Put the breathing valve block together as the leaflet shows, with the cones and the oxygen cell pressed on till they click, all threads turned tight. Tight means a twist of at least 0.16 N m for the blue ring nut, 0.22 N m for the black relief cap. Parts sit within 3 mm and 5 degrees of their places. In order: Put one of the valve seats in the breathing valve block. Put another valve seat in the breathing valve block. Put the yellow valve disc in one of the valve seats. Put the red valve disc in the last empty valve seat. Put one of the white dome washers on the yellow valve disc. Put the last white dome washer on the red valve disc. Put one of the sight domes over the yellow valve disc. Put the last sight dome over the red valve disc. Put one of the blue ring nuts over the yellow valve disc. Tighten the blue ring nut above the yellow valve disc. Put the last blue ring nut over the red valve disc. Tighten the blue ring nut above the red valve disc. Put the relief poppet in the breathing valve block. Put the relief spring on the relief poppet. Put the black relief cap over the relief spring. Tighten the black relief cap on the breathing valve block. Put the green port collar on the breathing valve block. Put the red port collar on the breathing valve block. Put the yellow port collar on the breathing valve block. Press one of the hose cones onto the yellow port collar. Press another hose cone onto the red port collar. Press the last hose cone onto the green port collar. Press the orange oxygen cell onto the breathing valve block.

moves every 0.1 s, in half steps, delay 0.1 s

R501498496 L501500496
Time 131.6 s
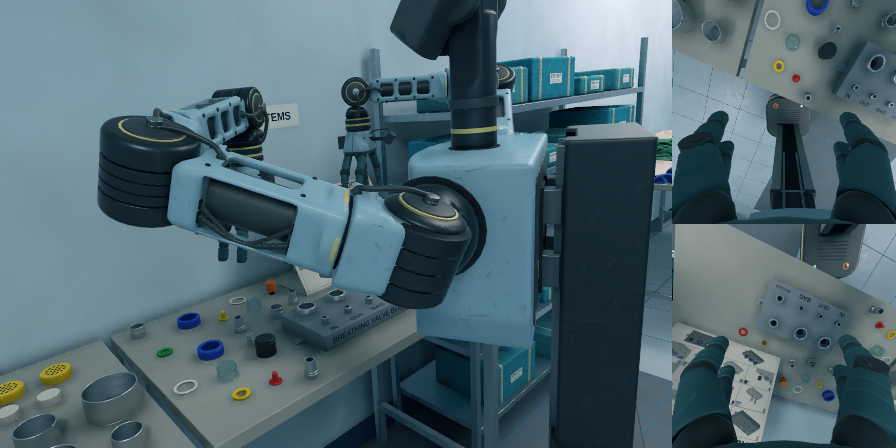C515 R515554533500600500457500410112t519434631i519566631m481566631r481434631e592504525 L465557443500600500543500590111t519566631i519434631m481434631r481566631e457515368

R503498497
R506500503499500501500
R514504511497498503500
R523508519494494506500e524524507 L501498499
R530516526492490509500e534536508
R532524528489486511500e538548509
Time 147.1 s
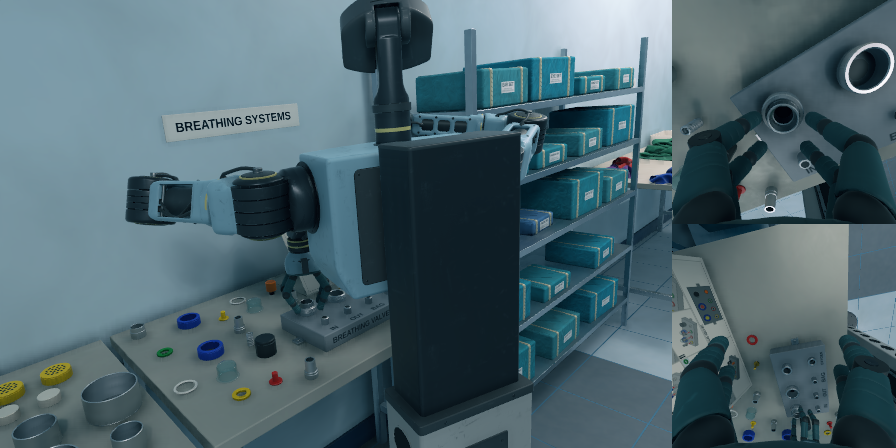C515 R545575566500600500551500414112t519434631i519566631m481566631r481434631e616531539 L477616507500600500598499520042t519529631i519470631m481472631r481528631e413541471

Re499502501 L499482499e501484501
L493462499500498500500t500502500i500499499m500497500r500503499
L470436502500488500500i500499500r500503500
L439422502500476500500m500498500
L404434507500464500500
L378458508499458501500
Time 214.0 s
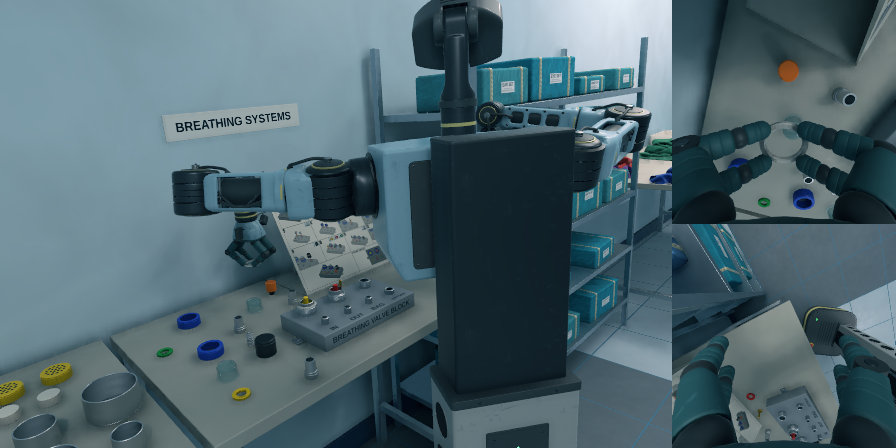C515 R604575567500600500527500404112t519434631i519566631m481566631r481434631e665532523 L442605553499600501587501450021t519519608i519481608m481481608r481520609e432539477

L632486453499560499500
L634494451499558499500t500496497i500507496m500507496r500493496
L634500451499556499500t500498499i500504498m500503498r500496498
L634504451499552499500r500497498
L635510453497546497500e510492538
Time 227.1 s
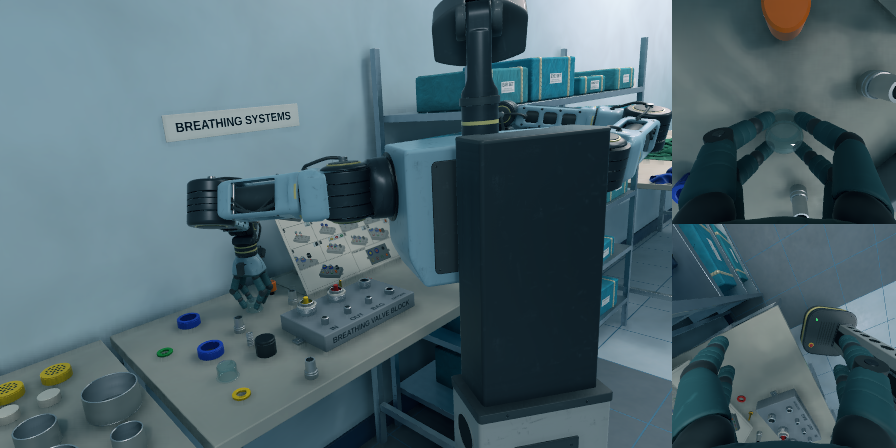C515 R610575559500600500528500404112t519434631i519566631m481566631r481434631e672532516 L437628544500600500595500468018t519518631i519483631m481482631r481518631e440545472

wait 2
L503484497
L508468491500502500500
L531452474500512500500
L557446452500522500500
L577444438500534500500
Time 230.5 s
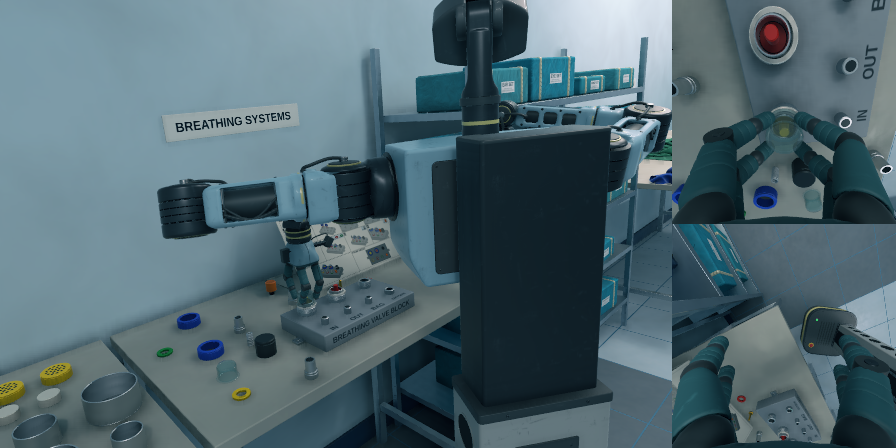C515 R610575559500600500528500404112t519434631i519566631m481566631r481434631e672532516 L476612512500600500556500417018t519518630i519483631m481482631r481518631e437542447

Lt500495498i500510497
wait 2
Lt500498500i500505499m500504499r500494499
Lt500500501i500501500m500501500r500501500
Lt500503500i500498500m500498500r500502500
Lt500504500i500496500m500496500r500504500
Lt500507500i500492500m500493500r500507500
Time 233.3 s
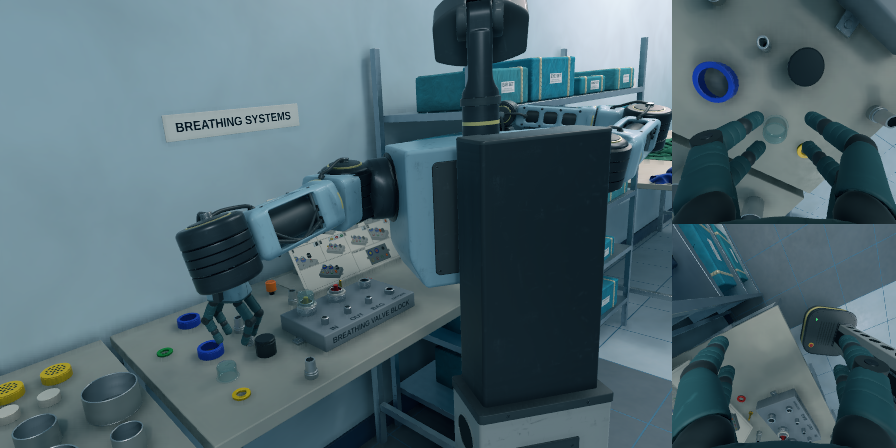C515 R610575559500600500528500404112t519434631i519566631m481566631r481434631e672532516 L440615467501600501597499477041t519529631i519471631m481471631r481529631e465544396

L484510476
hold
hold
hold
L501510501
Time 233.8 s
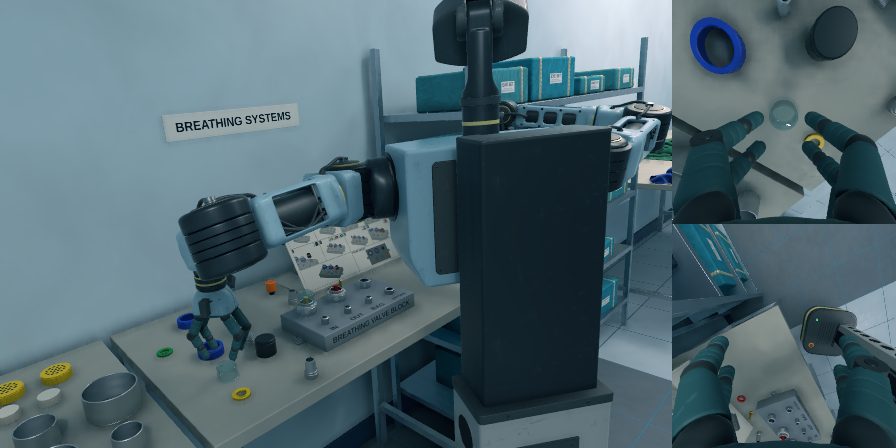C515 R610575559500600500528500404112t519434631i519566631m481566631r481434631e672532516 L437617463500600500598500481041t519529631i519471631m481471631r481529631e465541395

L500522506e485490513
L500538506e475482520
L500546503
L501546499
L501538496
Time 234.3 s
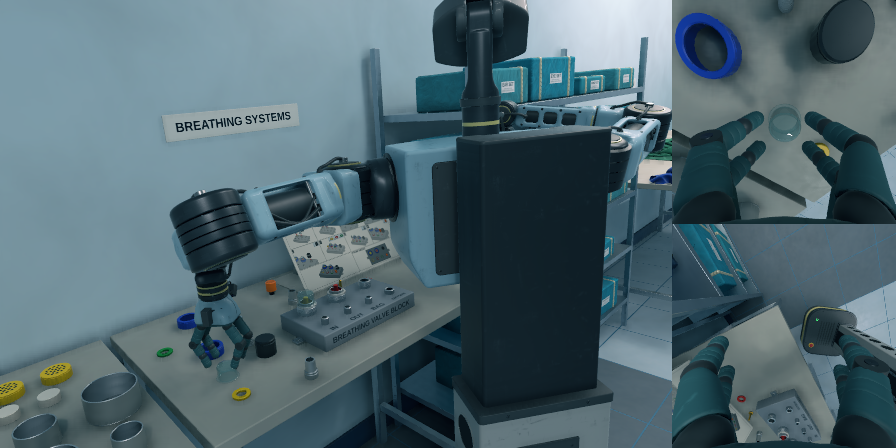C515 R610575559500600500528500404112t519434631i519566631m481566631r481434631e672532516 L437624464500600500598500481041t519529631i519471631m481471631r481529631e461539398

L501524496
hold
hold
Lt500496501i500505500m500505500r500495500
hold
L500500500t500495500i500505500m500505500r500494500
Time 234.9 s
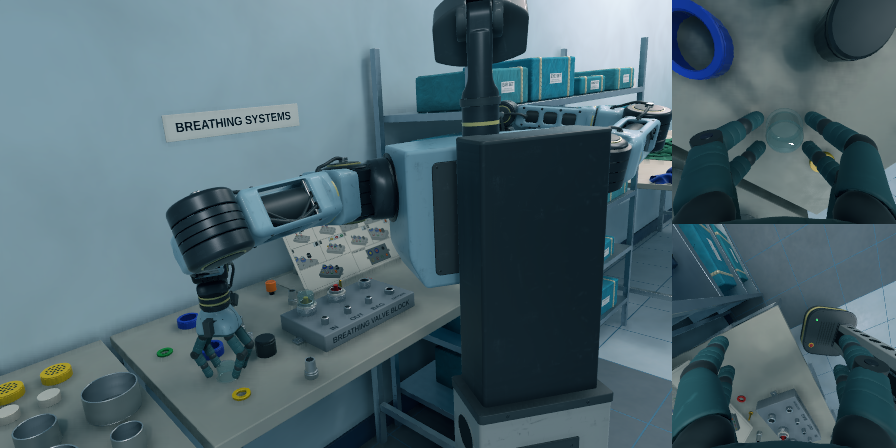C515 R610575559500600500528500404112t519434631i519566631m481566631r481434631e672532516 L437628464500600500598500481038t519527631i519473631m481473631r481527631e460539399

Lt500494500i500505500m500505500r500494500
Lt500494500i500505500m500505500r500494500
Lt500495500i500505500m500505500r500494500
Lt500494500i500505500m500505500r500494500
Lt500494500i500505500m500505500r500494500
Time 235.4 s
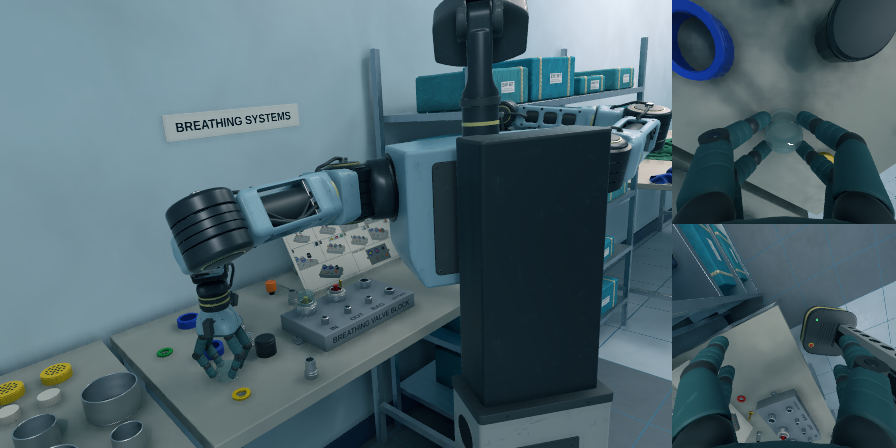C515 R610575559500600500528500404112t519434631i519566631m481566631r481434631e672532516 L437628464500600500598500481024t519520631i519480631m481480631r481519631e460540399

Lt500498499i500503499m500504499r500496499
Lt500496498i500509497m500509497r500491497
Lt499495497i500511496m500511496r500490496
hold
Li500509497m500509497
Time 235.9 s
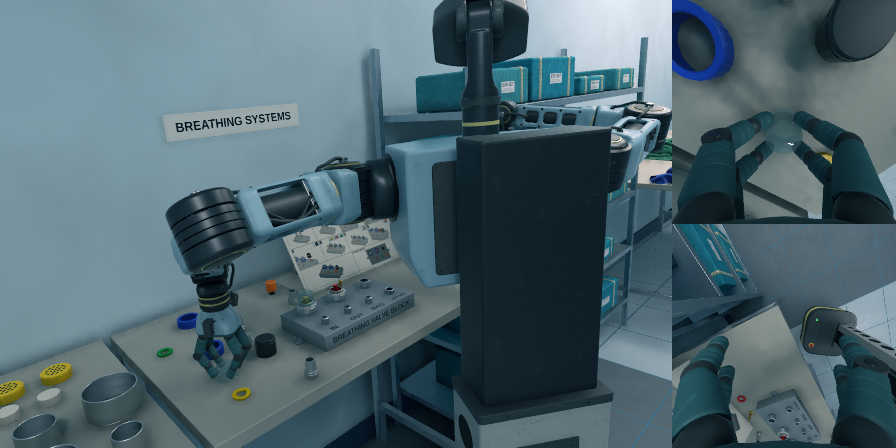C515 R610575559500600500528500404112t519434631i519566631m481566631r481434631e672532516 L437628464500600500598500481019t519517631i519481631m481482631r481517631e460540399

hold
hold
L501482499
L501460499500502500500
L504422499500508500500e524486481
L506394500500514500500e528482480
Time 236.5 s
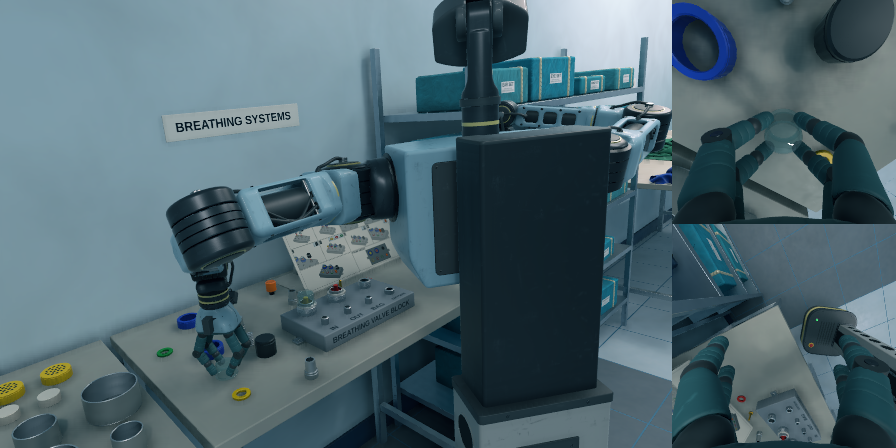C515 R610575559500600500528500404112t519434631i519566631m481566631r481434631e672532516 L437624464500600500598500480019t519517630i519482631m481482631r481517631e462538398

L510374504500520500500e529488478
L514370511500524500500e520488486
L524372524500528500500e504492499
L535378536500532500500e487492510
L547388552500534500500e468500525
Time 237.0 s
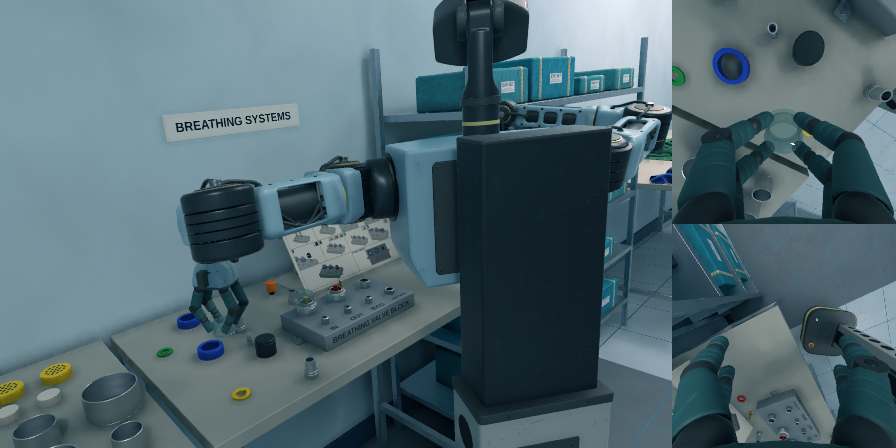C515 R610575559500600500528500404112t519434631i519566631m481566631r481434631e672532516 L439598467500600501594500465019t519517630i519482631m481482631r481517631e465536395

L559400563499536499500
L571420577499538499500
L579438585499538499500
L585458593500538500500
L588472596501538499500
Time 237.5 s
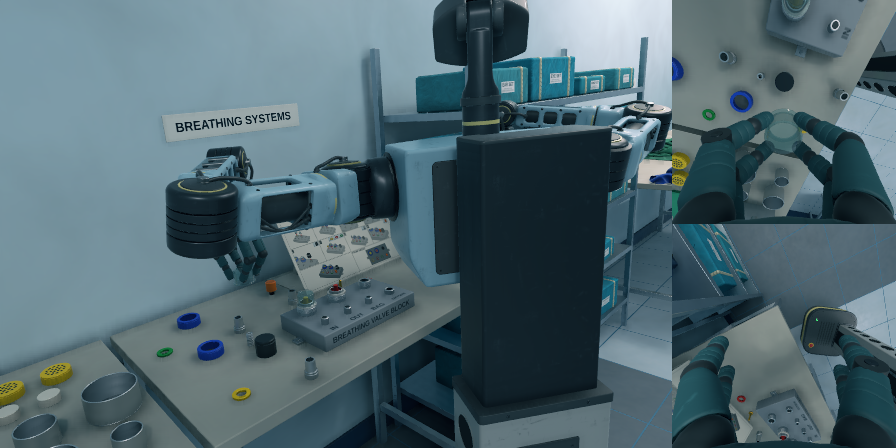C515 R610575559500600500528500404112t519434631i519566631m481566631r481434631e672532516 L452580482499600500582500442019t519517630i519482631m481482631r481517631e452535408

L592486598501540499500
L593494599501540499500
L593502599501538499500
L593508599501538499500
L593518599501536499500
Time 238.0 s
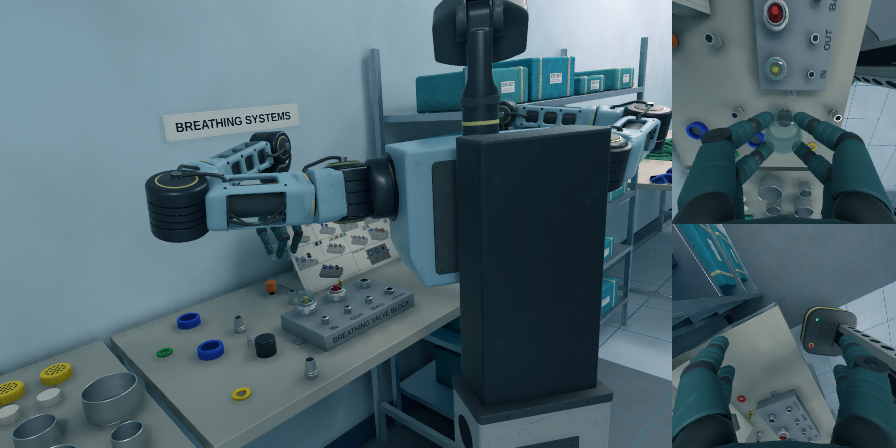C515 R610575559500600500528500404112t519434631i519566631m481566631r481434631e672532516 L471578502499600500563500422019t519517630i519482631m481482631r481517631e438537438

L592530598501536499500
L586546592501532499500
L578564584501530499500e518534628
L565588568501528499500
L550600552503524500500
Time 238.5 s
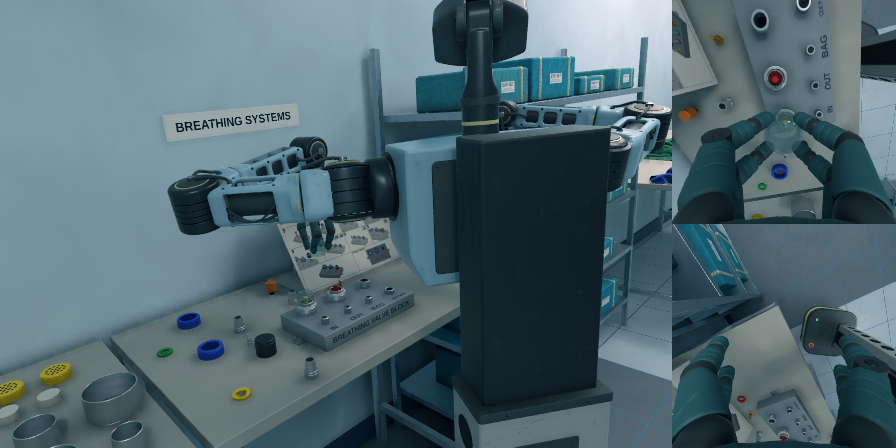C515 R610575559500600500528500404112t519434631i519566631m481566631r481434631e672532516 L489587522500600499543499410019t519517630i519482631m481482631r481517631e439544467

L532592531503518500500
L517570514503512500500
L507542504
hold
Lt500496499i499509497m499509497r499491496
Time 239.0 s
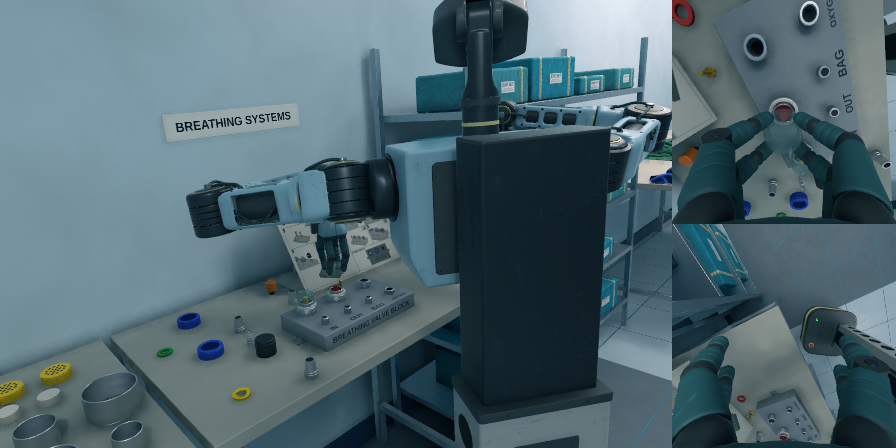C515 R610575559500600500528500404112t519434631i519566631m481566631r481434631e672532516 L494602527500600499533500405019t519517630i519482631m481482631r481517631e441549473

hold
hold
L500510497
L497520497
L497530497
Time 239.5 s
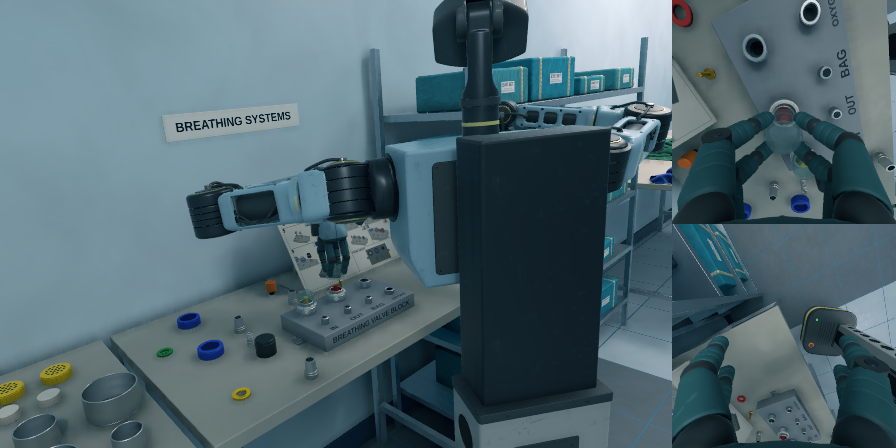C515 R610575559500600500528500404112t519434631i519566631m481566631r481434631e672532516 L494604527500600500533500405019t519517631i519482631m481482631r481517631e441550472

L499530499
L500532497
L500530497
L500526497
L501518499
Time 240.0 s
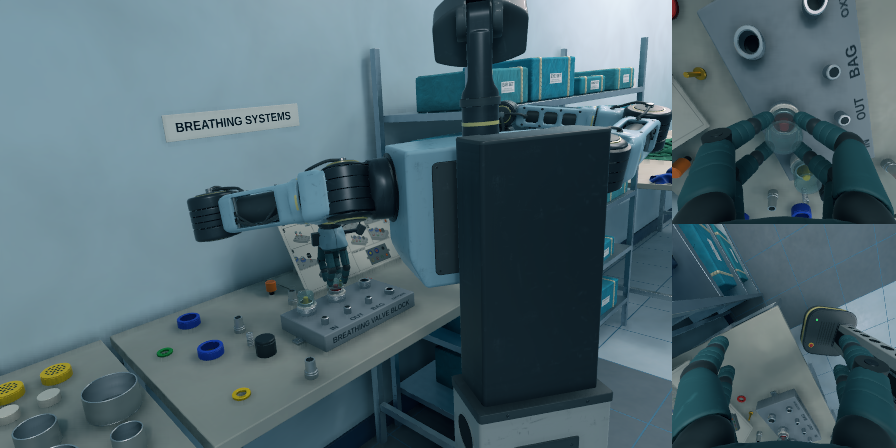C515 R610575559500600500528500404112t519434631i519566631m481566631r481434631e672532516 L494610527500600500533500405019t519517631i519482631m481482631r481517631e441551472

L501512499
hold
hold
hold
hold
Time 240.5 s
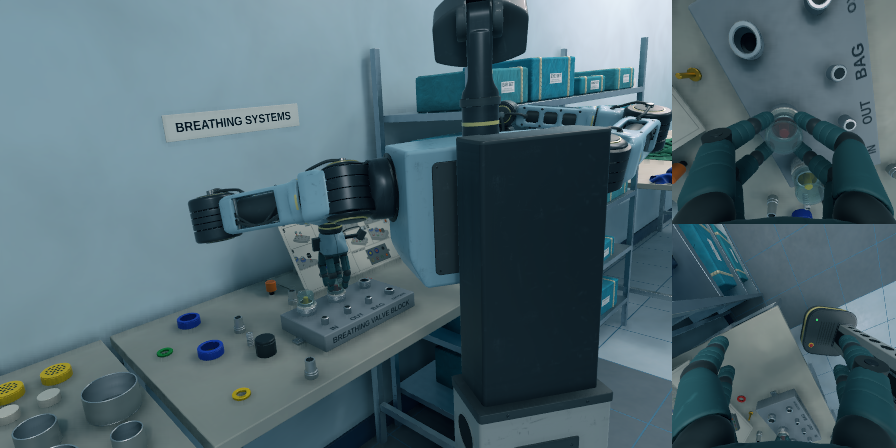C515 R610575559500600500528500404112t519434631i519566631m481566631r481434631e672532516 L494612527500600500533500405019t519518631i519482631m481482631r481517631e441552472

hold
hold
L499500499
hold
hold
L500500497
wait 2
Lt500498500i500505499m500505499r500495499
Lt500501500i500499500m500501500r500501500
Lt500502500i500498500m500498500r500502500
Lt500504500i500496500m500496500r500504500
Lt500507500i500493500m500493500r500507500
Lt500507500i500493500m500492500r500508500
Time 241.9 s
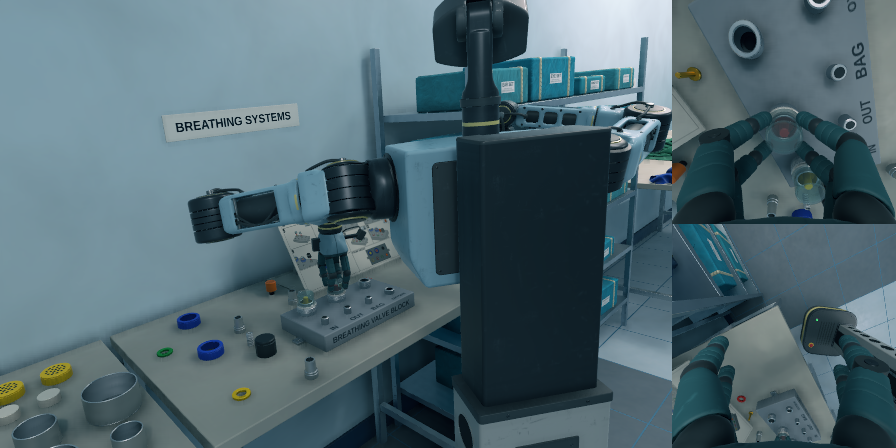C515 R610575559500600500528500404112t519434631i519566631m481566631r481434631e672532516 L493612527500600500533500405027t519522631i519478631m481478631r481522631e441552472

Lt500504500i500496500m500495500r500505500
Lm500498500r500502500
L500488497
L500470497
L494440497500494500500t500512500i500488500m500488500r500512500
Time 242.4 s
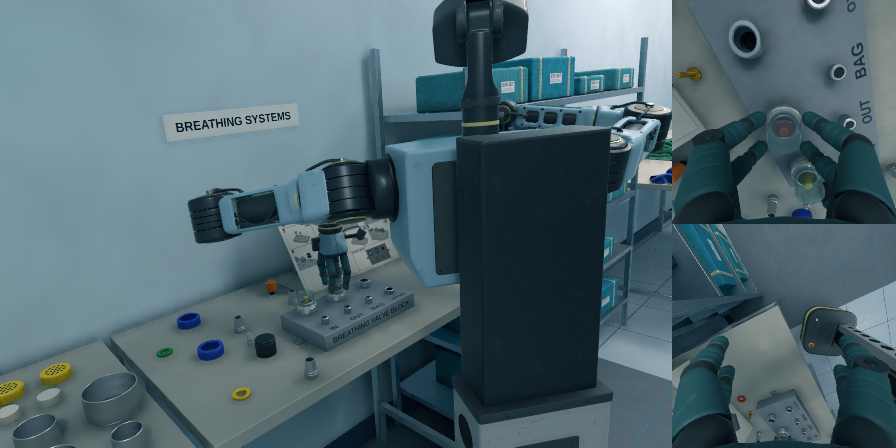C515 R610575559500600500528500404112t519434631i519566631m481566631r481434631e672532516 L493611527500600500533500405036t519526631i519474631m481473631r481526631e441551472

L486406497500480500500t500513500i500487500m500487500r500513500
L462392499500464500500i500488500
L428402500500450500500
L395432499500438500500
L371466498500430500500
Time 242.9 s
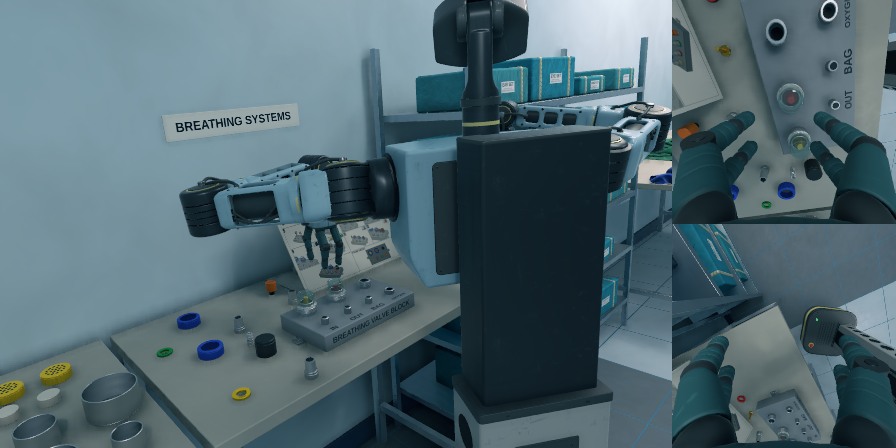C515 R610575559500600500528500404112t519434631i519566631m481566631r481434631e672532516 L484592528500600500555500417061t519539631i519461631m481461631r481539631e439545466

L363498498500424500500
L360520498500418500500
L363534498499414501500
L364542499500412503500
L366548498500410503500
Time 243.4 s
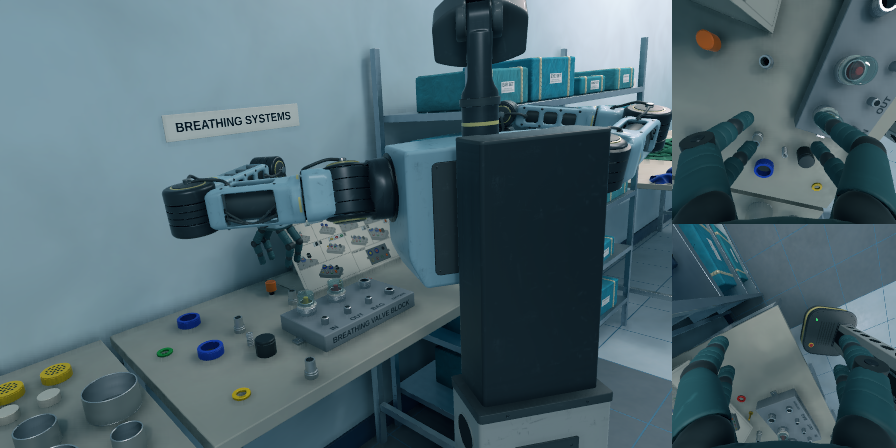C515 R610575559500600500528500404112t519434631i519566631m481566631r481434631e672532516 L455595528501600500592499462061t519539631i519461631m481461631r481539631e437543453

L364550499500410503500
L366550498500410503500
L366550498500414503500
L366552498500418503500
L366552498501422501500
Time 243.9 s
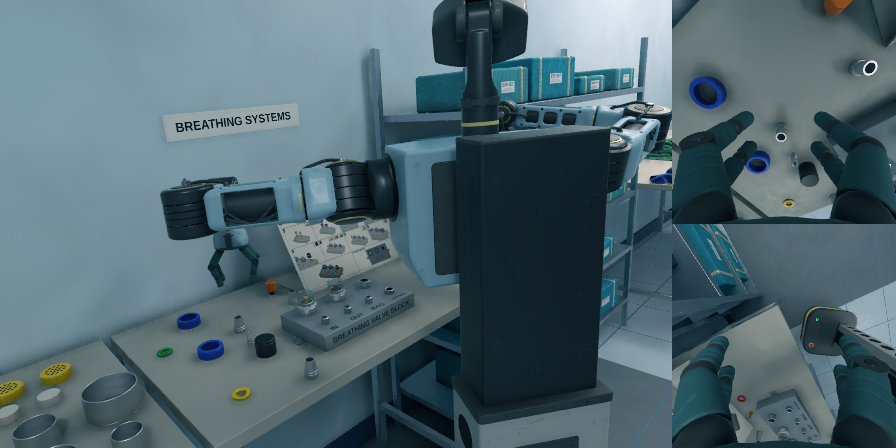C515 R610575559500600500528500404112t519434631i519566631m481566631r481434631e672532516 L426606528501600499597499524062t519539631i519461631m481461631r481539631e437544453

L367552499501428501500e502512541
L367550499500436503500e507518559
L383544500501450504500
L409534499500464506500
L443522498501480504500
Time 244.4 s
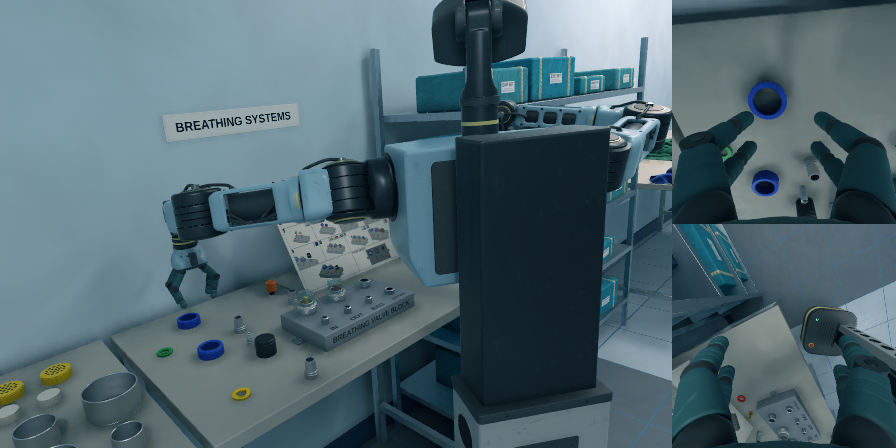C515 R609575559500600500528500404112t519434631i519566631m481566631r481434631e672532516 L400616529502600500578499563062t519539631i519461631m481461631r481539631e438548463

hold
L493502499500498503500
L501500499
hold
hold
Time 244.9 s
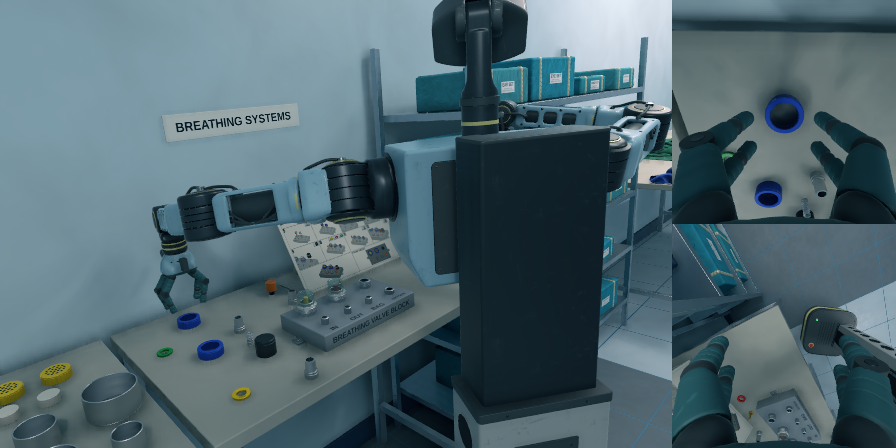C515 R610575559500600500528500404112t519434631i519566631m481566631r481434631e672532516 L397617528500600500575500566062t519539631i519461631m481461631r481539631e439549465

hold
hold
L503496500
hold
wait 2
L501512499
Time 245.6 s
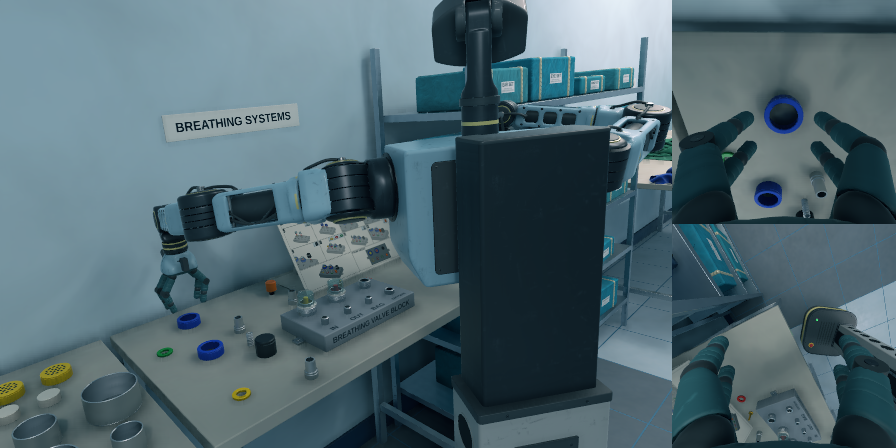C515 R610575559500600500528500404112t519434631i519566631m481566631r481434631e672532516 L397617529500600500575500566062t519539631i519461631m481461631r481539631e439549466

L500526500
L500544500
L500554500
L501554499
L501546499
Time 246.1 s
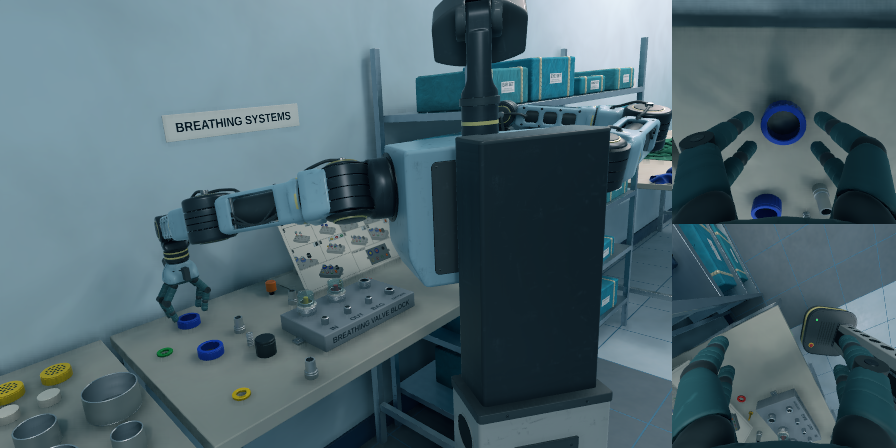C515 R610575559500600500528500404112t519434631i519566631m481566631r481434631e672532516 L397626529500600500575500566062t519539631i519461631m481461631r481539631e440552469

L501528499
hold
hold
Lt500495500i500505500m500505500r500495500
L503498497
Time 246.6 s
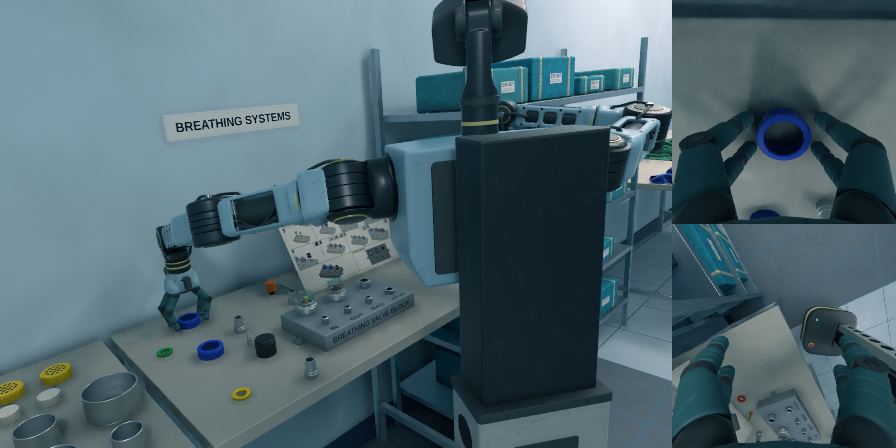C515 R610575559500600500528500404112t519434631i519566631m481566631r481434631e672532516 L396630529500600500575500566060t519538631i519461631m481461631r481539631e441553470

Lt500495500i500505500m500505500r500495500
Lt500495500i500505500m500505500r500495500
Lt500495500i500505500m500505500r500495500
Lt500495500i500505500m500505500r500495500
Lt500495500i500505500m500505500r500495500
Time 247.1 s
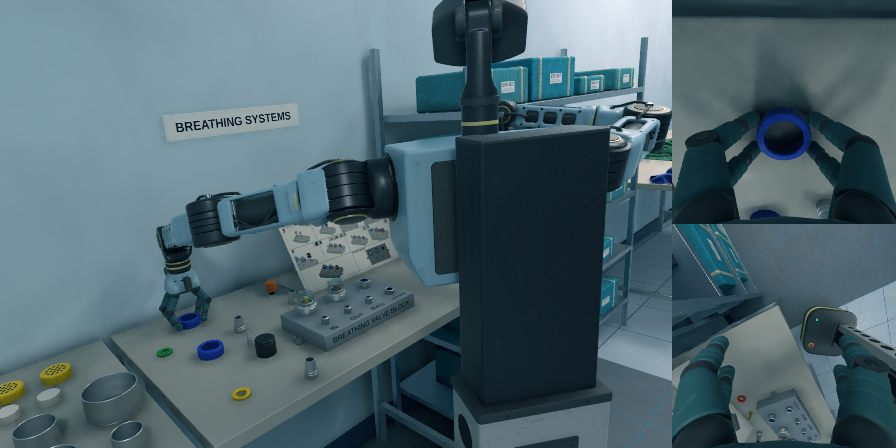C515 R610575559500600500528500404112t519434631i519566631m481566631r481434631e672532516 L396630529500600500575500566045t519530631i519469631m481468631r481531631e441553470

Lt500495500i500505500m500501500r500495500
Lt500499500i500501500m500501500r500499500
Lt500497499i500506499m500507499r500494499
Lt500494499i500511498m500513498r500490498
hold
Lm500511498
Lm500510498
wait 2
L501488499
L501474499
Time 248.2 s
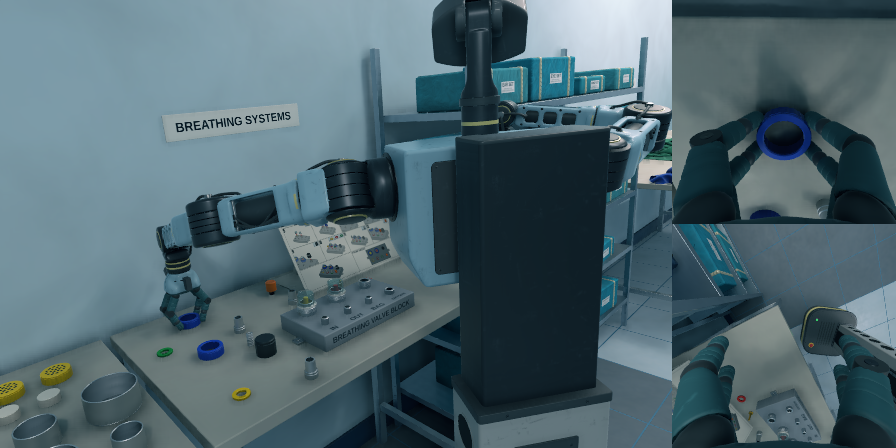C515 R610575559500600500528500404112t519434631i519566631m481566631r481434631e672532516 L396630529500600500575500566040t519528631i519471631m481471631r481529631e441553470

L503450497
L504436499
L504444499
L501464499
hold
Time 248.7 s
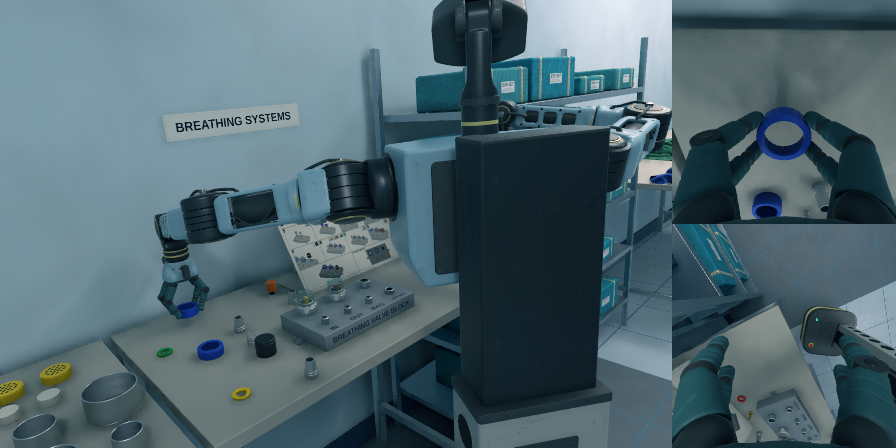C515 R610575559500600500528500404112t519434631i519566631m481566631r481434631e672532516 L397620529500600500575500566040t519528631i519471631m481471631r481529631e439550467

L501494499
hold
hold
hold
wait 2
R501490499e497494503 L501488499e501490504
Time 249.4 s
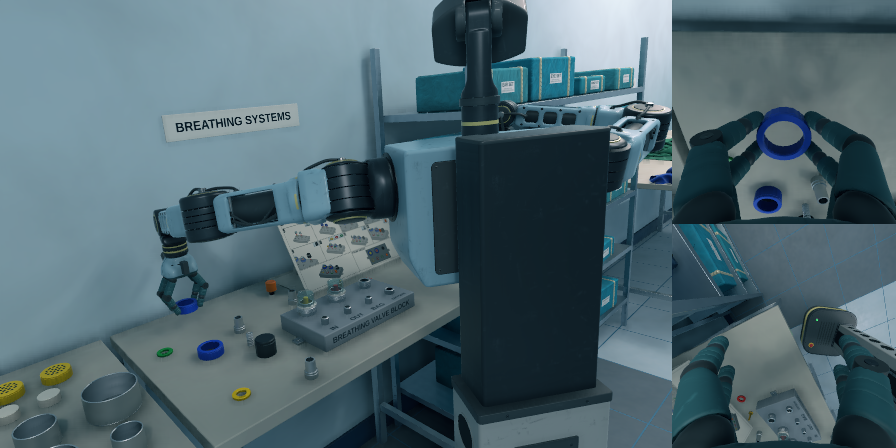C515 R610575559500600500528500404112t519434631i519566631m481566631r481434631e672532516 L396619529500600500575500566040t519528631i519471631m481471631r481529631e439550467

R501472499e497478503 L501470499e501474504
R503452497e497460503 L503450497e500456503
R503440497e499446501 L503438497e501446501
R503436497e499442501 L503434497e500442503
R503442497e497444503 L503440497e500446503
